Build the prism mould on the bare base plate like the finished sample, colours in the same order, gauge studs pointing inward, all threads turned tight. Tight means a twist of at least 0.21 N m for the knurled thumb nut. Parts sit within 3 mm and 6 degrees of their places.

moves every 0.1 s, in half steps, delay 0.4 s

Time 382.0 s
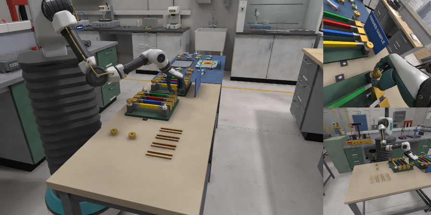C526 R517613546500600501589500545026t515526625i521568626m504566626r488564622l473570609e423581507

R497496501500502500500i499483495m501490497r500499500l500498500
R497496501500522500500t505529489i499481494m501489496r500499500
R496496502500542500500t505530488i499480493
R498496503500554500500t506532487
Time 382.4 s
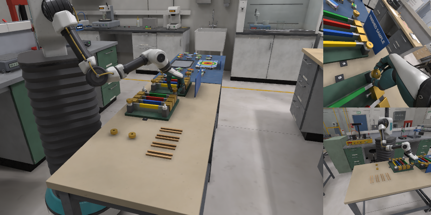C526 R517613546500600500590500544023t514528624i521567626m504565625r488561622l472563609e422581508

R499496502500552500500t508530489i498481494
R498496499498536499500t510528490i498483495
Rt510526490i498486495
Rt510524492i499487496
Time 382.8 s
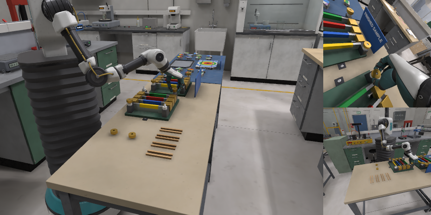C526 R517613546500600500595500531023t511529624i522566626m504566626r488560622l472561609e421582511

Rt510522493i499488497m500488496
Rt509521493i498489497
R498496496499510502500t509520494
R498496496499524502500t508519494i498489496
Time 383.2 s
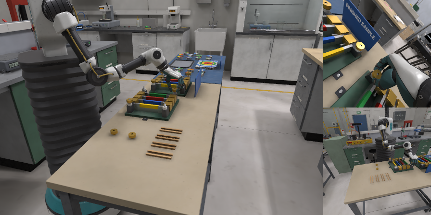C526 R517613547501600500600499507022t511529624i522565625m504567626r488559621l472561609e419584518

R498496496500536500500t508519494
R498496496498540499500i498490497
R499496494498534499500t509521493i498489496
Rt510522492
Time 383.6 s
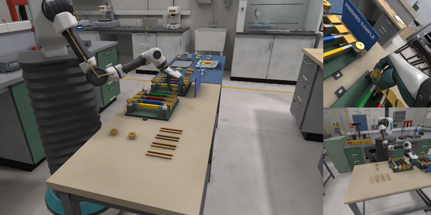C526 R517613547500600500600500505022t513529624i522565626m504567626r488559621l472561609e419584519

R497496493t511523492i497488496
Rt510524492m501487495
Rt510525491i497487496
Ri498486495
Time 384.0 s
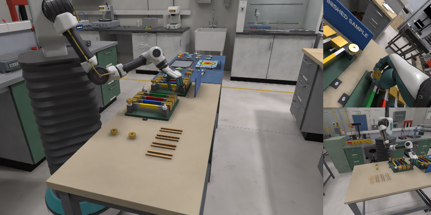C526 R517613547501600500598499482022t512529624i523564625m503567626r488559621l472561609e419584525

hold
R498496496499502502500t508525491
R498496496499514502500
R498496496500530500500
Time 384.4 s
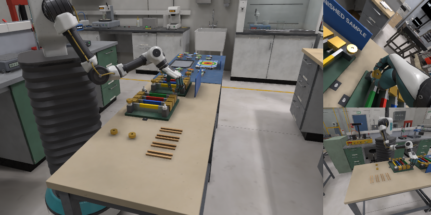C526 R517613547501600500598499480022t514529624i522565625m503567626r488559621l472561609e419584525

R498496496498538499500
R498496496497540501500
R498496496497530501500
hold
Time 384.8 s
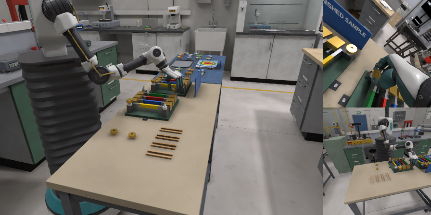C526 R517613547500600500597500477022t516529624i523565625m503566626r488559621l472561609e420584526

hold
R497496493500518500500
R497496493500534500500t512524492i497487496
R497496493499542502500
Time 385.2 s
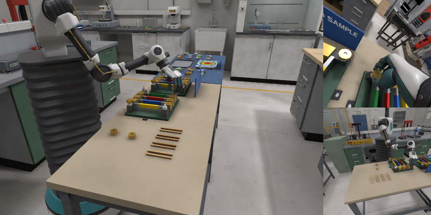C526 R518613547500600500589500455022t512529624i523564625m503567626r488559621l472561609e421582532

R497496493499540502500
R495496492497528501500t515524492
Ri498487496m501491496
R497496501500504500500t513524492i498487496
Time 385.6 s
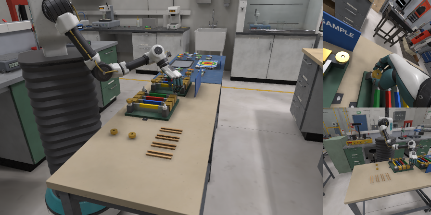C526 R518613547501600500584500445022t512529624i523564625m504567626r488559621l472561609e422582534

Rt512523492
Ri498487496m500492497
Rt506512497i499493498m500496498
Rt500501500i501500500m500500501
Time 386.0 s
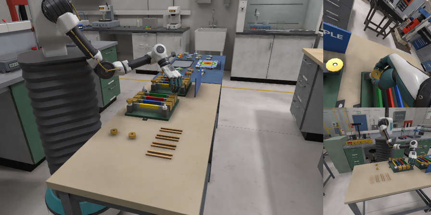C526 R517613546500600499572499431022t514527624i522565626m504564625r488559621l472561609e424580538

R499498502500504500500t500498500i500502500m500502500r500502500l500502500
Rt501496500i500504500m500504500r500505500l500505500
Rt502491500i499509500m500510500r500511500l499514500
Ri499507500r500510500l499513500
R497492501t501497500i499503500m500505500r500510500l500510500
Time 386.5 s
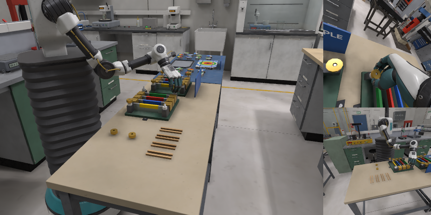C526 R517613546500600500572500431025t513526625i522567626m504565626r488559621l472561609e424580537

R497488501500498500500l501504500
R497480501r500503500
R497470501t500501500
R497462501
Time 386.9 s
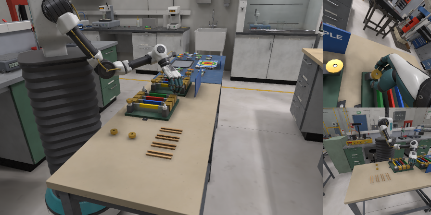C526 R518613546500600500571500430042t514518625i521575626m504574626r488570622l471574609e425579538

R497458501
R497464501
R497470501
R497480501
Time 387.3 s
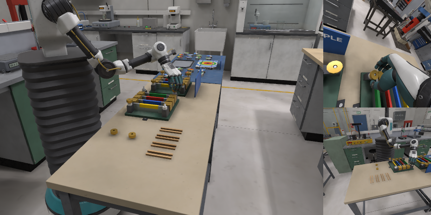C526 R518609546500600500572500430040t515519624i521574626m504575626r488575622l472577609e425579538

hold
hold
hold
R497496501
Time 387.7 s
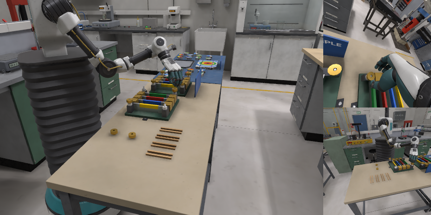C526 R518603546500600500572500430040t515519625i521574626m504575626r488575622l472577609e427578539

B498498501
B495494503
B490490506
B486486508
B482482510
B478478512
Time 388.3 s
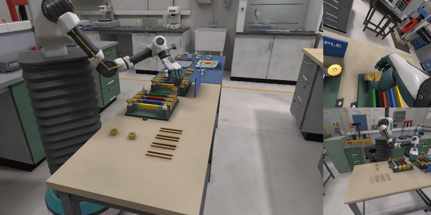C526 R518602546500600500572500430040t515519625i521574626m504575626r488575622l472577609e427578538

B475475514
B473472516
B470468518
B468467519
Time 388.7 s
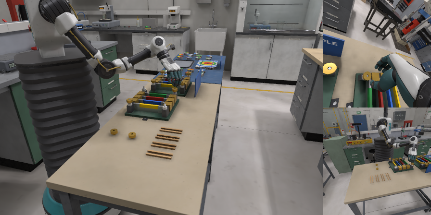C526 R516602542500600500573500432040t515519625i521574626m504575626r488575622l472577609e426578532

B467465519
B466464520
B465463521
B464463521
